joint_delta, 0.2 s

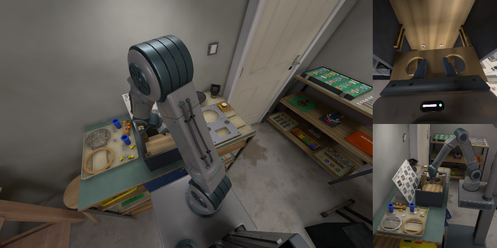R joints -22 21 -1 128 -45 51 140, 430 9 1018, 6 -57 -82, 99 10 0, 41. Torso joints 591. Base. Camera -7 118 1598, 58 -27 -77, -42 -91 0

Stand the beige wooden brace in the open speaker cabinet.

R503515497477539526520490 B500500500
